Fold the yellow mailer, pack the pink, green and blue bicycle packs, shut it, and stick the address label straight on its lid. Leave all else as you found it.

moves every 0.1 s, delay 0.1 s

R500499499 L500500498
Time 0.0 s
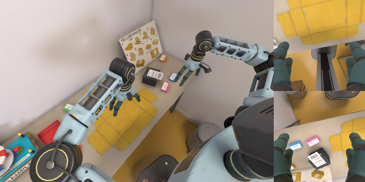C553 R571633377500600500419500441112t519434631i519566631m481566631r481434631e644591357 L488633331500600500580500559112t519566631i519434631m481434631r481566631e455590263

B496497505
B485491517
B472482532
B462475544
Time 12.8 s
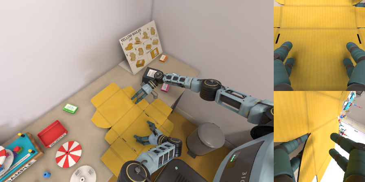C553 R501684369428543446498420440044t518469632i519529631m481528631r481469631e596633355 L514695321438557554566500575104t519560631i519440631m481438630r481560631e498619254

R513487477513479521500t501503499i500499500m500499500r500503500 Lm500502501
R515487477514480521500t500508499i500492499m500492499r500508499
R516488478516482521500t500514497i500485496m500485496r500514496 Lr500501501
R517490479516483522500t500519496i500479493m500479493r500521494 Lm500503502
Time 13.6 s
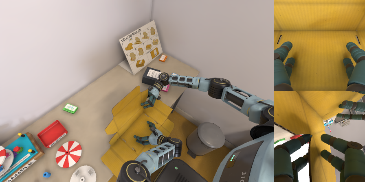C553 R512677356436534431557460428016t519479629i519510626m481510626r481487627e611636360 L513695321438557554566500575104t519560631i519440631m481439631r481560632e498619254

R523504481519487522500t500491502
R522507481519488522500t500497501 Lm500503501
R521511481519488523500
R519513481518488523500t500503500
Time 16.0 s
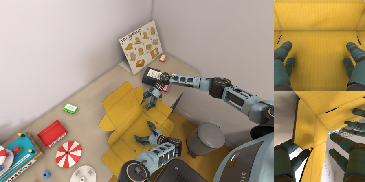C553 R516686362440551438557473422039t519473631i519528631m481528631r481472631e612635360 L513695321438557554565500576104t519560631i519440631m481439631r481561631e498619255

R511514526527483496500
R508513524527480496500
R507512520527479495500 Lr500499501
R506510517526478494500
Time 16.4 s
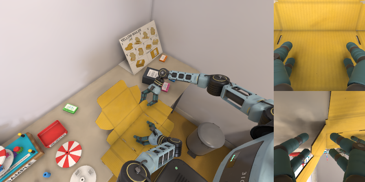C553 R520692372454571447571494430040t519472631i519528631m481528631r481472631e607631361 L513695321438557554565500576104t519560631i519440631m481439631r481561631e498619255

R506507513525478493500
R505504511523479492500 Lm500505502
R504502507517485494500
R501500503
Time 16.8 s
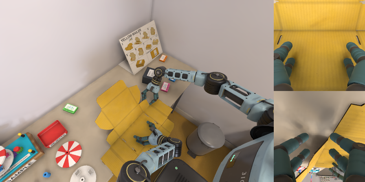C553 R523694377473588461587505451040t519472631i519528631m481528631r481472631e601626360 L513695321438557554566500576104t519560631i519440631m481439631r481561631e498619255

hold
Lr500498501
hold
Lm500506502
hold
R499501499
hold
R499501499
hold
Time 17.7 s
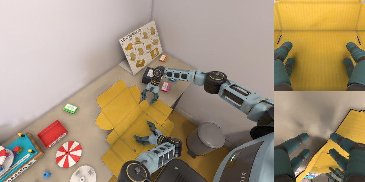C553 R523694377476590464589505454040t519472631i519528631m481528631r481472631e600625360 L513695321438557554566500576104t519560631i519440631m481439631r481561631e498619255

hold
R506499494503492502500
R512497488505484505500e522492511
R517494482507478507500 Lr500497501
R517492478507476507500
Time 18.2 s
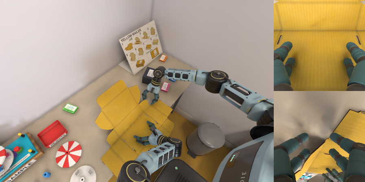C553 R524694376477591465591507459040t519472631i519528631m481528631r481472631e603624362 L513695321438557554565500576104t519560631i519440631m481440631r481561631e498619255

R513493478508476509500
R507495480508476511500
R501496483509476513500
R497498485510476514500 Lm500507502
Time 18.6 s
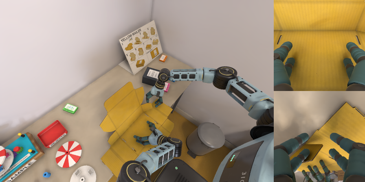C553 R530692369477592468597521490040t519472631i519528631m481528631r481471631e613621365 L513695321438557554566500576104t519560631i519440631m481439631r481560631e498619255

R494499487511476514500
R493499488511476514500
R492500488512477514500
R493500486512477514500
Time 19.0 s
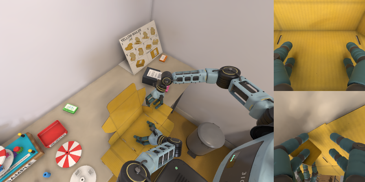C553 R528691364470591472591536522040t519472631i519528631m481528631r481472631e617621366 L513695321438557554566500576104t519560631i519440631m481439631r481560631e498619254

R495500481513478513500
R498499476515478511500 Lr500497500
R497500472517479509500
R494501473518480506500r500499500 Lm500508502
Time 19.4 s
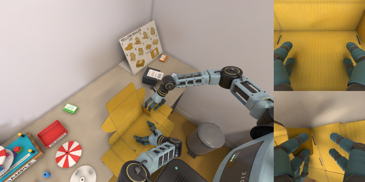C553 R527691358463590478574543552040t519472631i519528631m481528631r481473631e620621366 L513695321438557554566500576104t519560631i519440631m481439631r481560631e498619254

R487504478517484502500
R480506484516488497500t500499501 Lr500497501
R477507489514494495500t499498501
R478506492511499494500 Lr500497502
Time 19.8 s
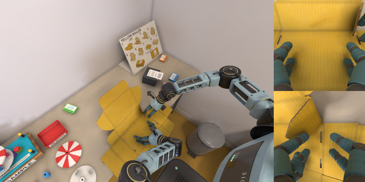C553 R523692351463592489559532574039t519473631i519528631m481528631r481472631e616621366 L513695321438557554565500576104t519560631i519440631m481439631r481561630e498619255

R486504495
R495502498502501499500
R509497506499499506500
R520493513497497511500 Lr500496502
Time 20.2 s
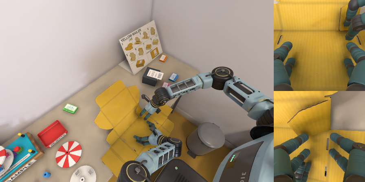C553 R518693349468595498560522577040t518472631i519528631m481528631r481472631e607621364 L513695321438557554565500576104t519560631i519440631m481440631r481561631e498619255

R526492520496496514500t501499500
R526493524497497513500
R521496529499498510500t501500500 Lr500495501
R517498530501499507500
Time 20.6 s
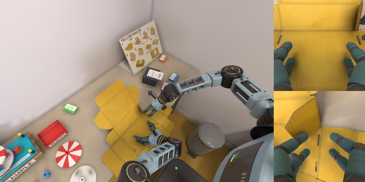C553 R525691354455589494553533578041t519471631i519528631m481528631r481472631e622620367 L513695321438557554566500575104t519560631i519440631m481440631r481561631e498619254

R510500522501499504500
hold
Lm500508502
R500501500500500500500
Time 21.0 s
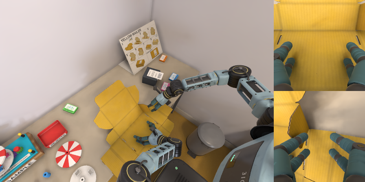C553 R530690362449586494550535579041t519471631i519528631m481528631r481472631e630620367 L513695321438557554566500576104t519560631i519440631m481439631r481561631e498619254

hold
hold
R511497486501503493500t499507500i500494500m500494500r500506500e500493501 L497500499498500498500
R523493474502506486500t499513500i500488500m500488500r500512500e500488502 L495493499496500495500
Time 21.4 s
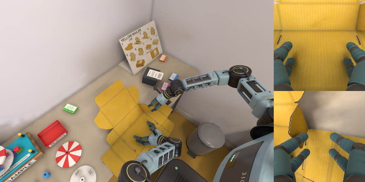C553 R530690363449586494550536579041t519471631i519528631m481528631r481472631e631620367 L513695321438557554566500576104t519560631i519440631m481439631r481561631e498619255

R529491463504508482500t500513500i500488500m500488500r500512500 L491492498492500491500m500508502r500495502
R529492456506508483500t500504499i500495499m500495499r500505499 L489492496490500487500m500502501r500497501
R521494447508506487500t500511495i500484494m500484494r500516494 L488495495488500485500m500496499r500502500
R513498440511503491500t500504499i500496499m500496499r500504499 L487498495487500483500m500494499r500503499
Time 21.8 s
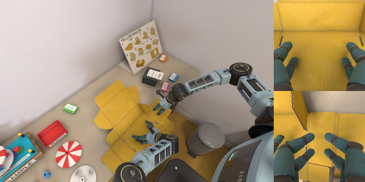C553 R537689354462592499560526576018t519483632i519518631m481518631r481482631e630617367 L511694321442565550565501576104t519560631i519440631m481446633r481557632e495615251

R506501435512502493500t500509497i500488496m500488496r500512496 L486500496486500483500r500503499
R505504433513501495500t500511496i500484493m500484493r500516493 L485501496486500483500m500497499e492486488
R510508434513501499500t500499501i500500501m500500501r500500501e446513486 L486500496487500483500
R517512436513500504500t500493503i500509504m500508504r500492504 L486500497487500483500
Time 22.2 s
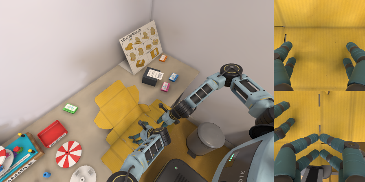C553 R542689331474595514565507575000t518493628i519506627m481506627r481494627e617619366 L506694319458584535565501576104t519560631i519440631m481441632r481560631e490610246

R524516440513500509500t500493503 L487500497487500483500
R527519444512500512500 L486501497486500483500
R525521454510500513500r500497501e466531472 L487502497486500483500
R520524464509500512500e466523472 L488504498486500483500
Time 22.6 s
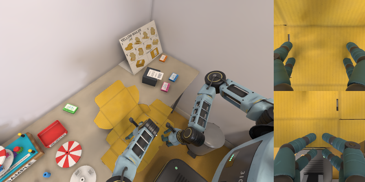C553 R548694311467590530565499576011t518486631i519513631m481513631r481487631e601627360 L501695318476595520565500576104t519560631i519440631m481440631r481560631e489608243

R513532478508500510500e471517474 L491509500487500484500
R506539489507500509500e474512476 L493513501489500486500
R500540500506500507500e476503480 L497515501492500490500
R494535507504500506500e475493482 L499515501
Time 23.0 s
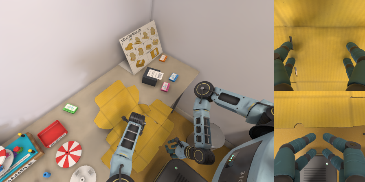C553 R553704301455581539566500576012t518486631i519514631m481514631r481486631e590634350 L498698318495600504565500576104t519560631i519440631m481440631r481560631e491613246

R487525515503500504500e480485490
R482516521502500502500e489484498 L500510499
R485508518 Lt500501500r500501500
R491503510
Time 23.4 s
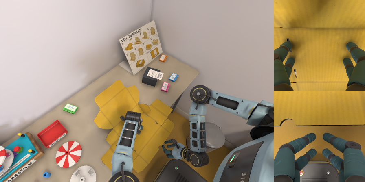C553 R549714305450575543565500576012t518486631i519514631m481514631r481486631e583631346 L498699318500600501565499576104t519560631i519439631m481439631r481560631e492615248

hold
R499500500
L500510499499500500500
Li500501500
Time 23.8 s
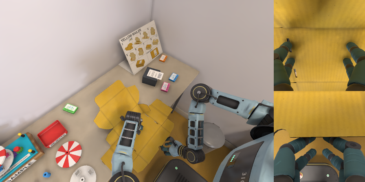C553 R547715308451576543566500576012t518486631i519514631m481514631r481486631e583630346 L498699318500600501565499576104t519560631i519439631m481439631r481560631e492615248

Lr500502500
Lm500502501
hold
R500500501 L501510499
Lt500501499i500501501
Lr500502499
R500499501
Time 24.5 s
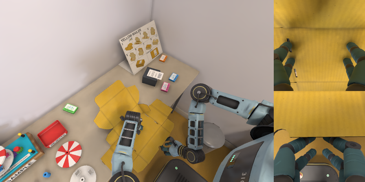C553 R547715308451576543565500576012t518486631i519514631m481514631r481486631e583630346 L498699318501600500565499576104t519560631i519440631m481439631r481560631e492615248

Lt500501500
hold
hold
R501491500
R501481499 Lm500502502
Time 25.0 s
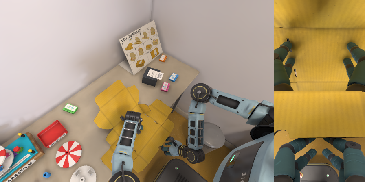C553 R547714308451576543565500576012t518486631i519514631m481514631r481486631e583630347 L498699318500600500565500576105t519560631i519439631m481439631r481560631e492615248

R501473499 Lm500503502
R501471499
R499469501 Lt500501501i500502501m500503501
R496468503 Lr500502500
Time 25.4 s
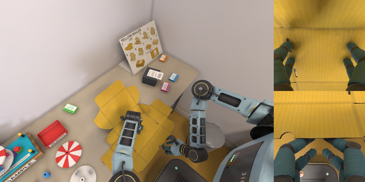C553 R548707308451576543565500576012t518486631i519514631m481514631r481486631e583626349 L498699318500600500565500576105t519560631i519439631m481439631r481560631e492615248

R491467507
R487467511
R480471517499500499500 Lr500499501
R474476521498500498500 Lt500497501i500507502m500507502r500492502
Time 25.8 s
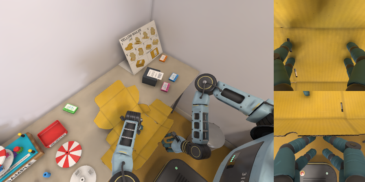C553 R546697309451576543565500576013t518486631i519515631m481514631r481486631e585618352 L498699318500600500565500576105t518560632i519440631m481439631r481561631e492615248

R470483525495500495500 Lt500493502i500513503m500513503r500486503
R468490527493500491500 Lt500492502i500514503r500485503
R467499528490500488500t501499500i500499500
R467506527489500487500 Lr500488502
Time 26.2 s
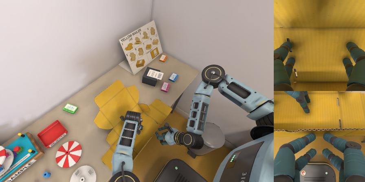C553 R537689317455581539565500576013t518486631i519515631m481514631r481486631e590610357 L498699318500600500565499576104t519560632i519440631m481440632r481559632e492615248

R472511523489500488500 Lt500493501i500513502
R478513518491500490500 Lt500494501i500512502m500511502r500489502
R487510511494500494500 Lr500490502
R494507505e499499500 Lt500497501i500509502m500508502r500493502
